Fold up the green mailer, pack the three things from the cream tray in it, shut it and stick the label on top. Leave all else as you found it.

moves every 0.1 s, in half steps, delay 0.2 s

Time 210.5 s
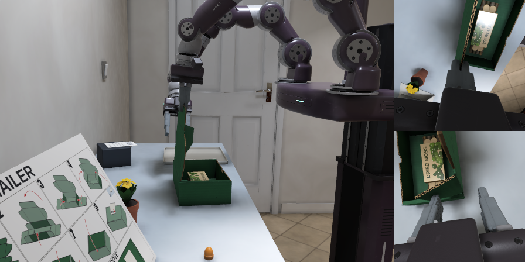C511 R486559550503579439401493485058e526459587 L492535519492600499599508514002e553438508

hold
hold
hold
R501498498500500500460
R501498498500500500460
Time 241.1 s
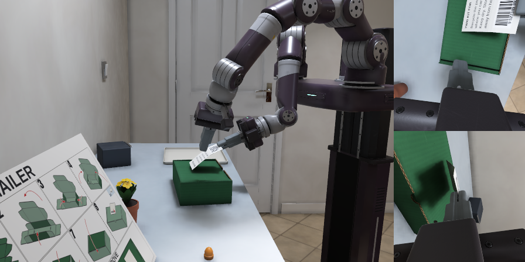C511 R517566527409540488460408494000e579483563 L504560504476591535597520514000e566464508

R500530503 L464530576
R499530502500500497500 L470532563
R499528502501500496500 L481536549
R500526503501500496500 L490536538
R503520503501498496500 L494532533
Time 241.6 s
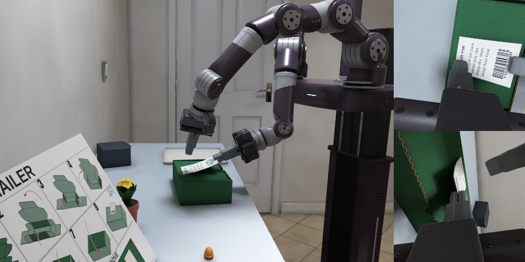C511 R516575526410541487459409494000e578490562 L496569522476591534597520514000e560472517

R503512503 L498530522
L500526510
L502526501
L500524500
L500516500
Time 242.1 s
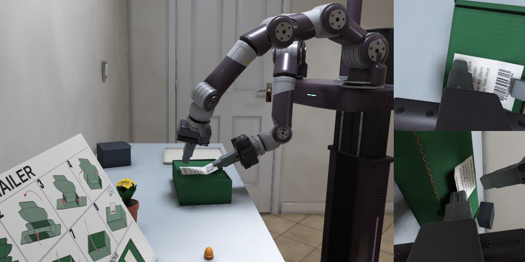C511 R516578526411543487457410494000e577492562 L494578527476591534597521514000e558479519

L502508501
hold
hold
hold
L502502501
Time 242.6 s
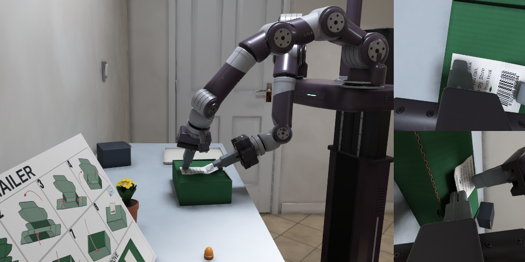C511 R516578526411543487457410494000e577492562 L494581527476591534597521514000e558481518

L502504501
L502504501
hold
hold
R500500503501500498514
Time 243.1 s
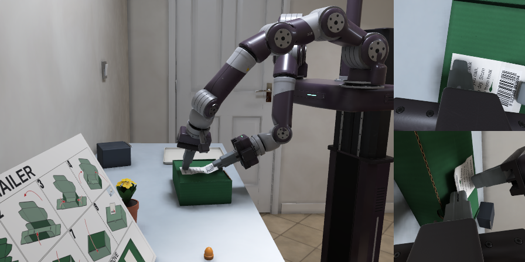C511 R516578526411543487457410494000e577492562 L494581527475591535597521514000e558481518

L503504503
hold
hold
L503506503
hold
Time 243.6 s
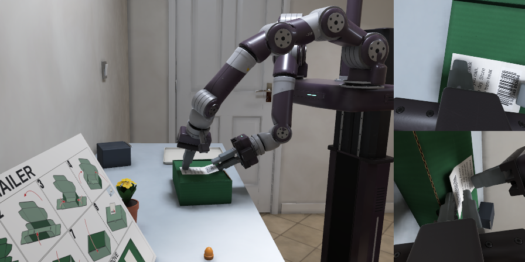C511 R516578526411543487457410494013e577492562 L494581527475591534597521514000e558481518

R510502503
R525500504500500497500
R538500507501500496500
R542498508
R532492521502500494500 L502500501
R515482545502500491500 L502488501
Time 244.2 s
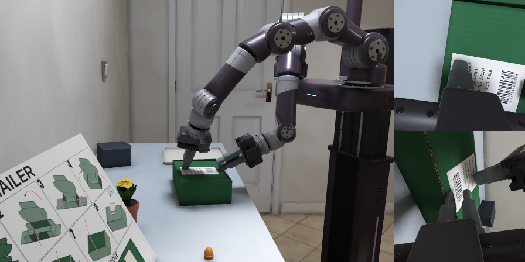C511 R521578527411544487456410494014e581490561 L494581527475591534597521514000e558481518

R504474565502500488500 L512484504
R499468568502500488500 L531488509
R499466571502502488500 L538504510
R499466571502502488500e488446550 L522516505
R498468570502502491500 L507518501
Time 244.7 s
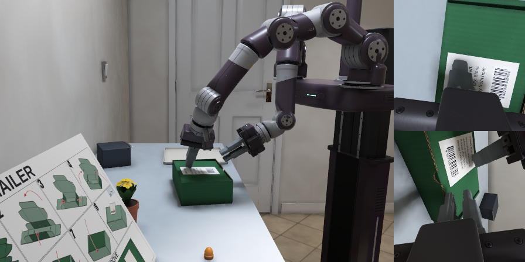C511 R523571543416553487447415492014e579476568 L499580528475591534597521514000e560477519

R496470572502502491500
R496468572503502490500 L502500501
R496468569502500488500 L502488501
R499474553501500493500 L513484503
R502486530 L533488506
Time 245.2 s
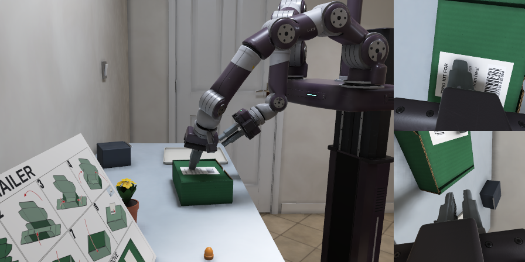C511 R522563561422561488439421491014e576463580 L499580527476591534597521514000e560478519

L539504506
L523516503
L506518502
hold
L500500503
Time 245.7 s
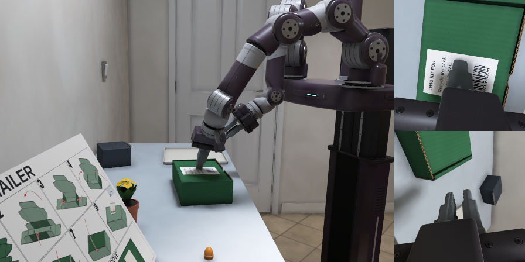C511 R523562562422561488439421491014e576460583 L505581528475591534597521514000e562475519

L502488501
L513484503
L533488506
L538504507
L522516505
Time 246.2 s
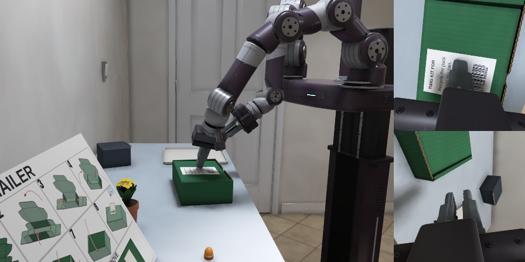C511 R522563562422561488439421491014e576460583 L508579529476591534597521514000e564472519

L506518502
hold
L502500501500498500500
L502488501
L513484503
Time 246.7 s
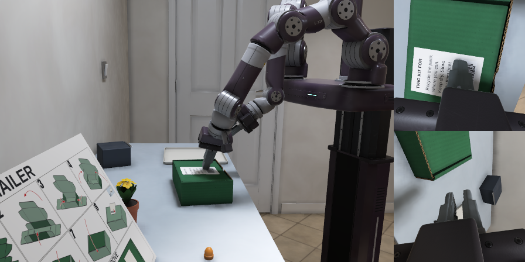C511 R523562563422561488439421491014e575461583 L510581529475591534597521514000e565473519

L532488505
L538504507
L522516505
L509518502
L500510500
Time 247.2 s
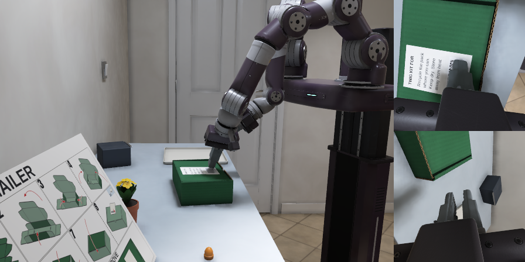C511 R523562563422561488439421491014e576460583 L516581530475590534597521515000e567471520

L500500500
L500488500
L500482500
L502486501
hold
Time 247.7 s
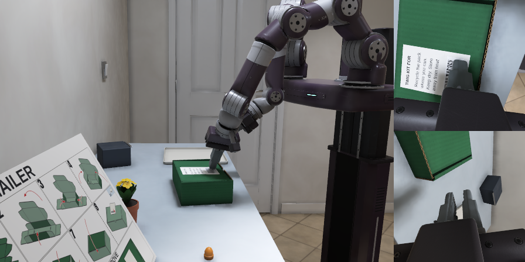C511 R522563562422561488439421491014e575461583 L516580530475591534597521515000e568470520

hold
L502498501
hold
hold
R499498502
hold
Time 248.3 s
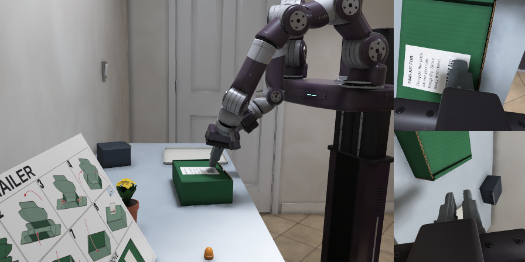C511 R522562562422561488439421491014e576460583 L516579530475591534597521515000e568469520

hold
R502500501
hold
R502498501500500500540 L503492500500500500540
R502498501500500500540 L507464495500502500540
R502498501500500500540 L513434484500502500540
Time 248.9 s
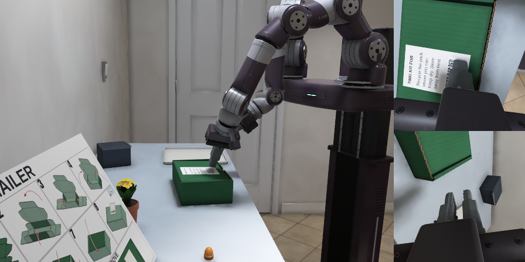C511 R522563562422561488439421491025e575461583 L516579530475591534597521515006e568469520

R503498503500500500516 L519430457500502500534
L527444434
L530452421
L531454420
L533454421498500499500
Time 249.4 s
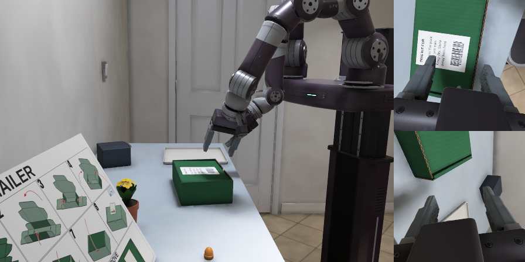C511 R522562563422561488439421491071e575460583 L521564518475590535597521514070e575457513

L531456427
L520472452
L509488482
hold
hold
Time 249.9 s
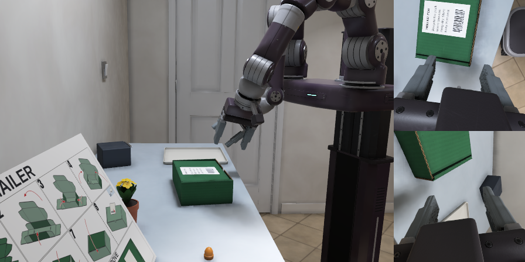C511 R522562562422561488439421491071e575460583 L526556503475590535597521514070e580452506

hold
hold
L502498501
R503498503
hold
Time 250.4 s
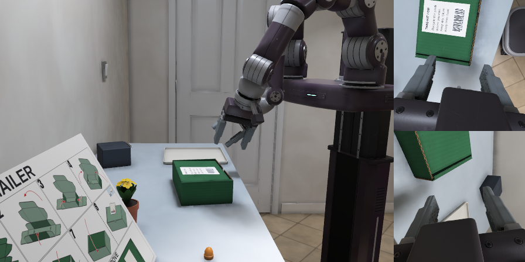C511 R522563563422561488439421491071e575460583 L526556503476591534597521514070e580452506

hold
hold
hold
hold
hold
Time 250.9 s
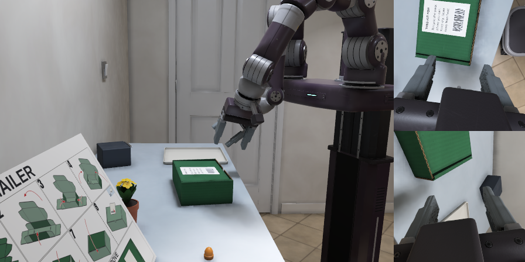C511 R522562563422561488439421491071e575460583 L526556503476591534597521514070e580452506

done
